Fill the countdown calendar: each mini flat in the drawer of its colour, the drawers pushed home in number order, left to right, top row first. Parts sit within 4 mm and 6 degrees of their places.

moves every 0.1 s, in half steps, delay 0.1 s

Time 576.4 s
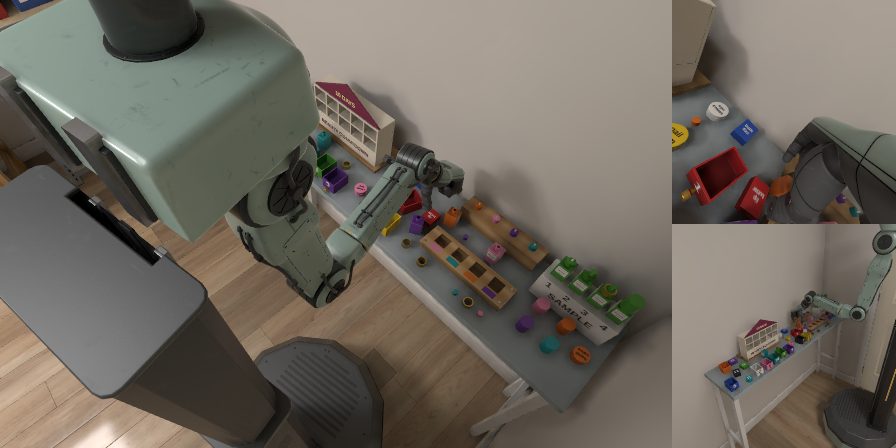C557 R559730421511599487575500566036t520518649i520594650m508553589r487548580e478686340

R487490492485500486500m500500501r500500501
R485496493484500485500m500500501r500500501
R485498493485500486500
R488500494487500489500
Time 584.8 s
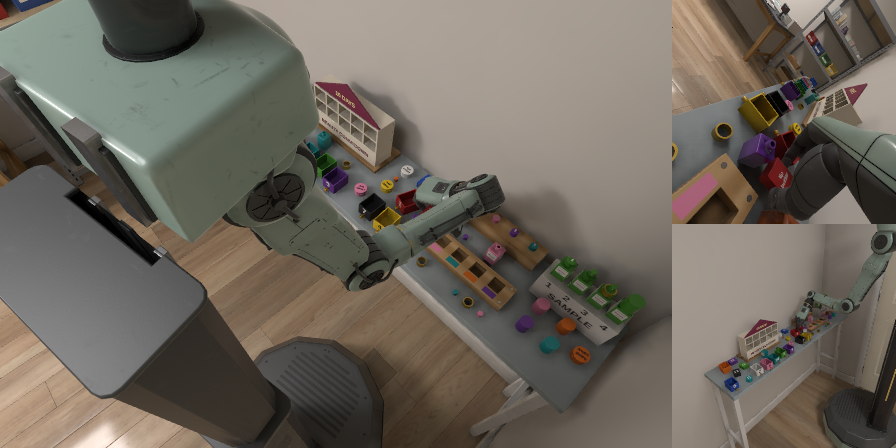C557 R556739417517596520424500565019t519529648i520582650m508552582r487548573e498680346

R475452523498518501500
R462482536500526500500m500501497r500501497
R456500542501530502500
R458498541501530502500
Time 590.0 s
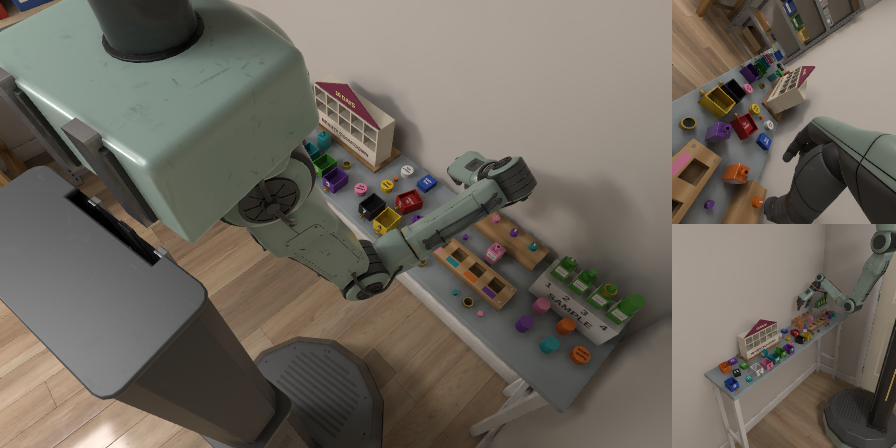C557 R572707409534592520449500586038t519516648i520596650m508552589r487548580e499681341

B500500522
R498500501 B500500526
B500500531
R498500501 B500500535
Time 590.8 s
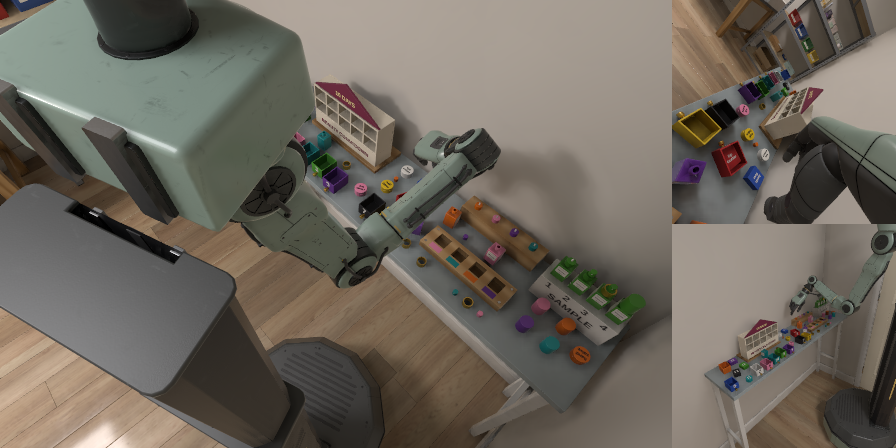C557 R552707429530592526434500575038t519516648i520596650m508552589r487548580e492681349

R498500501 B500500554
B500500557
B500500560
B500500562
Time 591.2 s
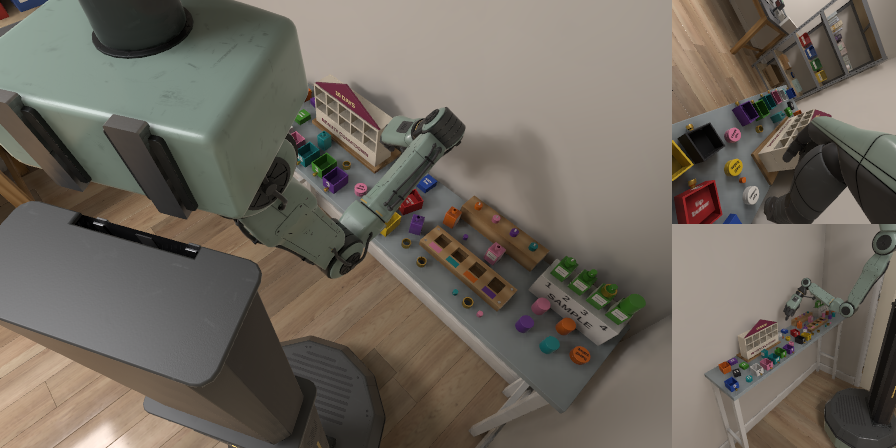C557 R531707444525592531423500563038t519516648i520596650m508552589r487548580e485681354

B500500564
B500500566
B500500568
R498498500 B500500569
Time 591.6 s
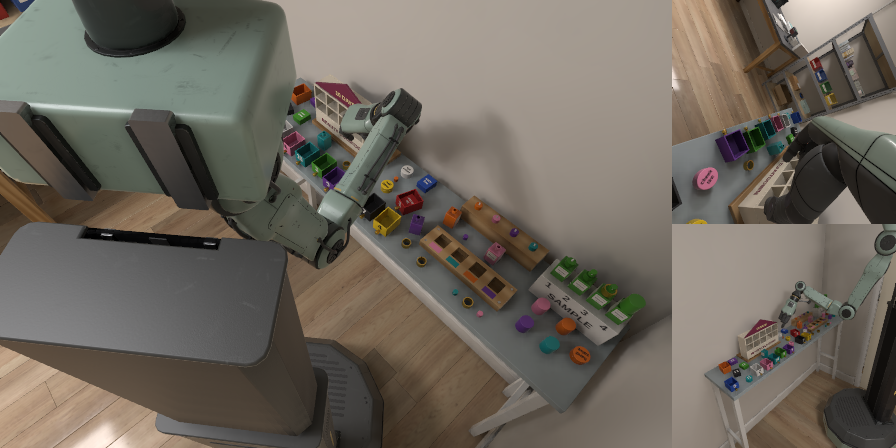C557 R504707456519592535412500547038t519516648i520596650m508552589r487548580e476681360

B500500570
R500500500 B500500570
B500500571
B500500570
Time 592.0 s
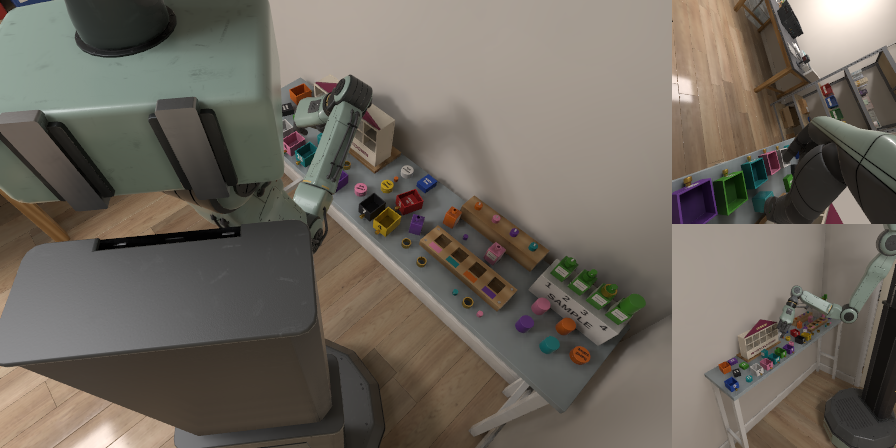C557 R471707464511592538404500527038t519516648i520596650m508552589r487548580e465681363

B500500570
B500500569
B500500568
B500500566
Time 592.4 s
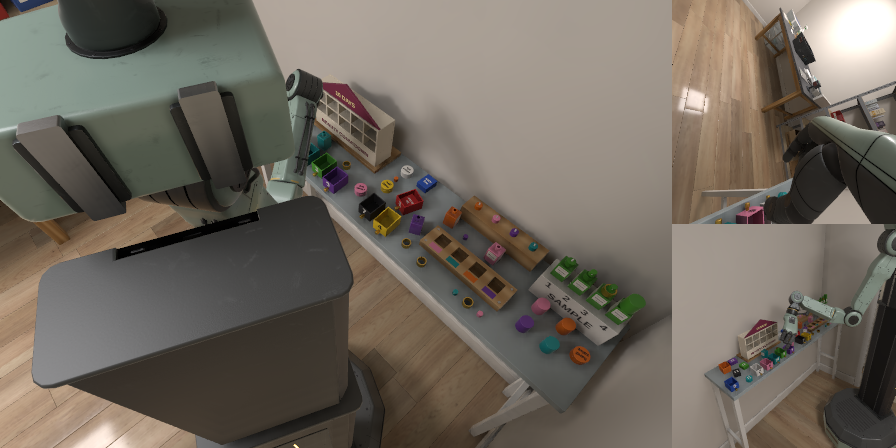C557 R438707464502592539400500506038t519516648i520596650m508552589r487548580e453681365

B500500565
B500500563
B500500560
B500500556
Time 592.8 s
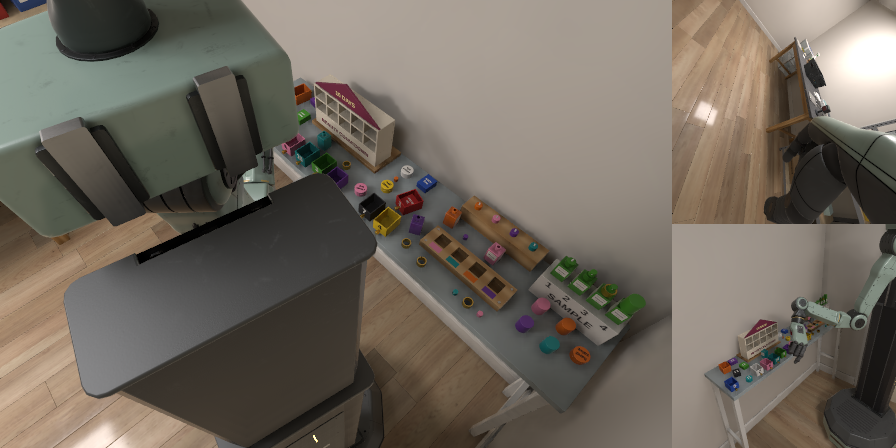C557 R408707458495592539401500486038t519516648i520596650m508552589r487548580e443681363

B500500554
B500500551
B500500547
B500500543
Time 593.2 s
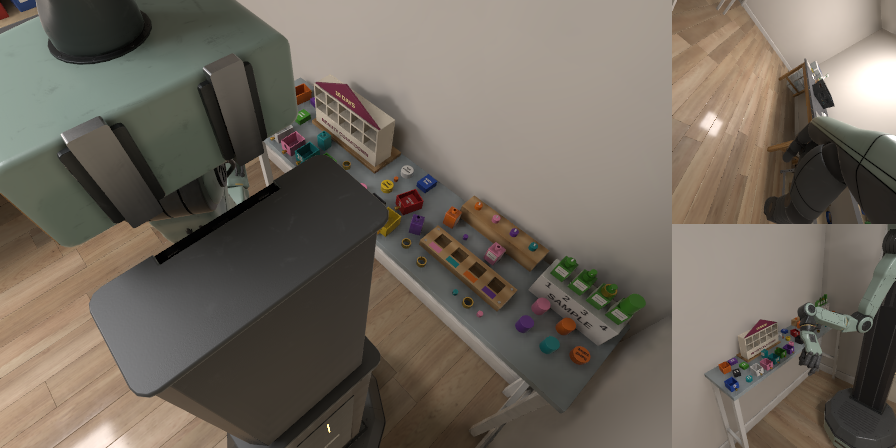C557 R384707448488592538405500470038t519516648i520596650m508552589r487548580e434681361

B500500540
R501500501 B500500536
B500500531
B500500526
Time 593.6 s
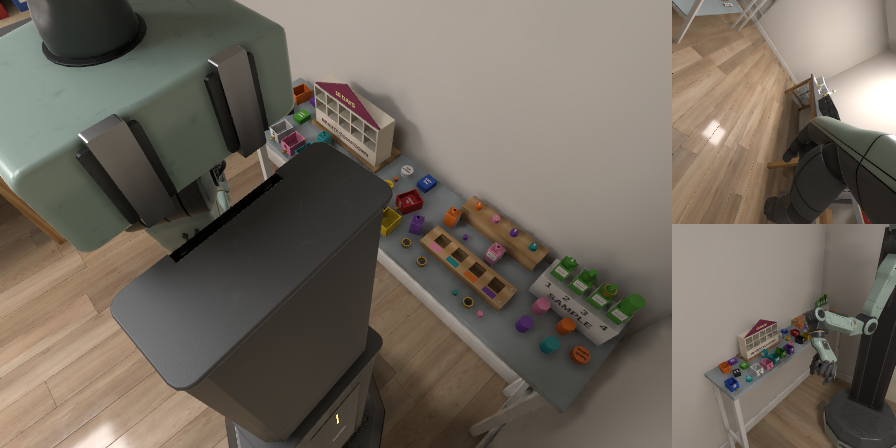C557 R368707438484592536409500458038t519516648i520596650m508552589r487548580e428681358

B500500521
B500500517
R503498500 B500500512
B500500507
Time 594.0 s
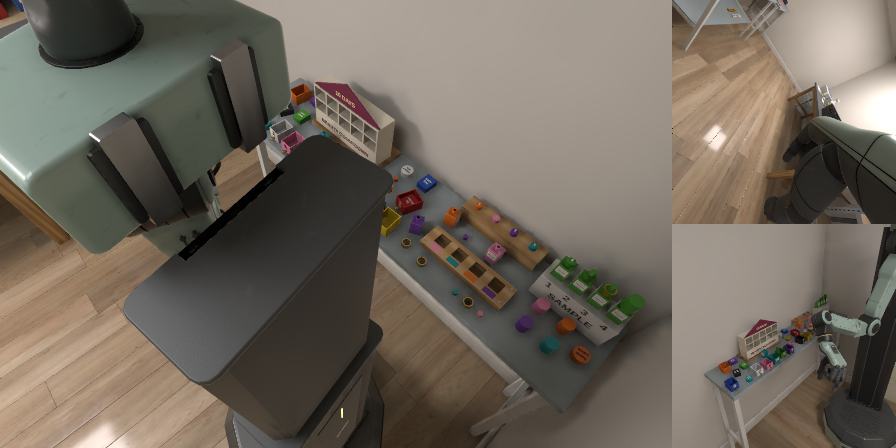C557 R359707432481592535412500452038t519516648i520596650m508552589r487548580e425681356

R501500502
B504500501
B511500500
B518500500
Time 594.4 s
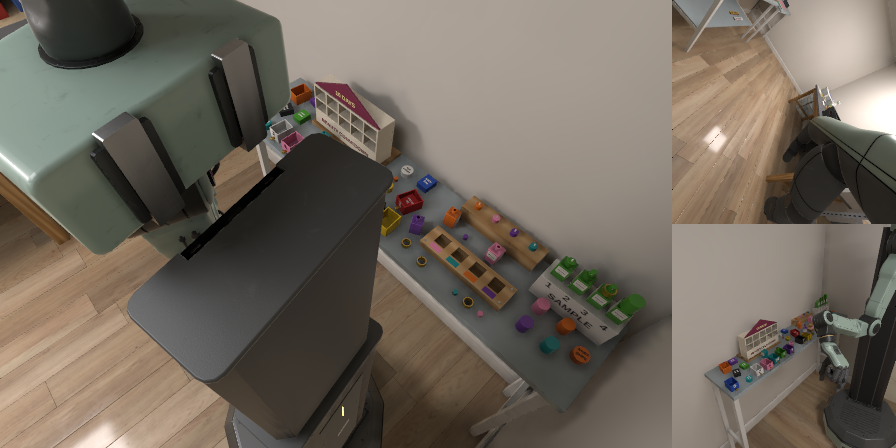C557 R358707431480592534413500451038t519516648i520596650m508552589r487548580e424681356

B525500499
B531500499
B537500499
B543500500
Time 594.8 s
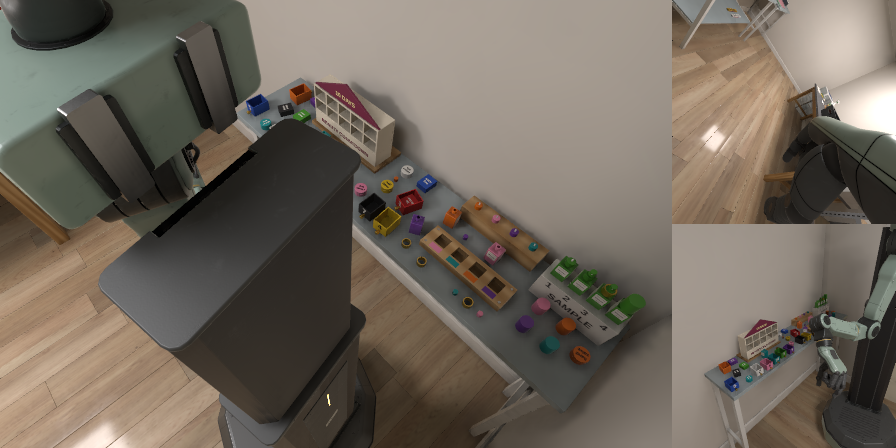C557 R349707438480592534413500451038t519516648i520596650m508552589r487548580e416681363

B548500500
B553500500
B556500500
B559500499
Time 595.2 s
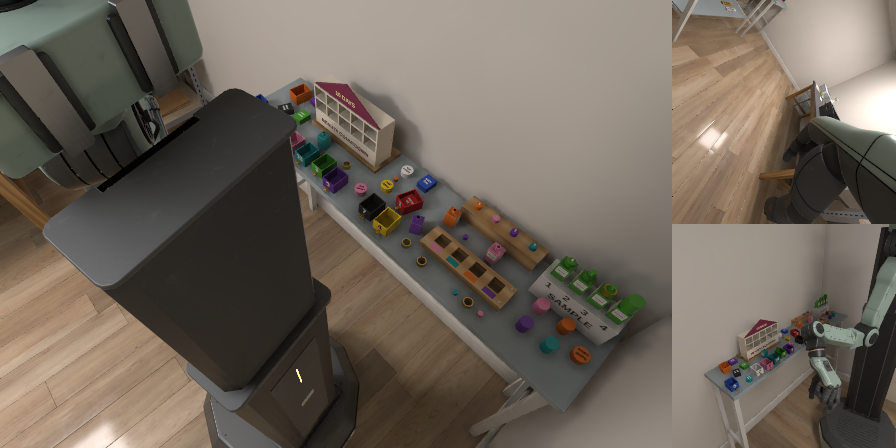C557 R331707453480592534413500451038t519516648i520596650m508552589r487548580e394681379

B561500499
B564500500
B564500500
B564500500
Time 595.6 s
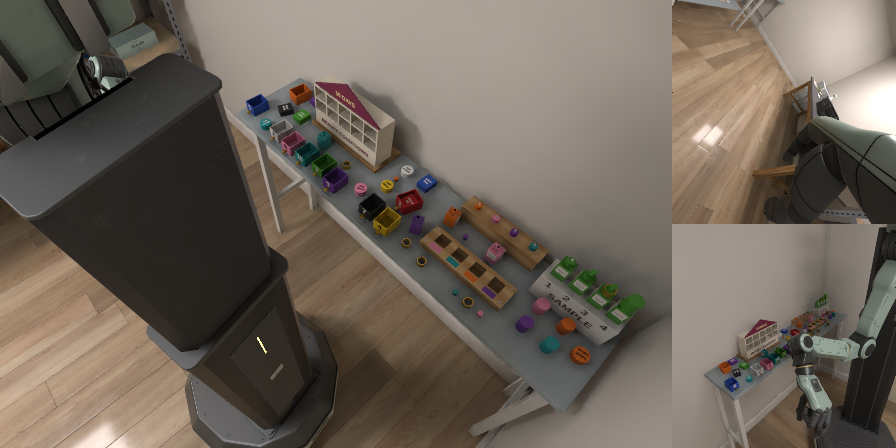C557 R312707467481592534413500451038t519516648i520596650m508552589r487548580e378681392

B562500499
B561500499
B558500500
B555500500
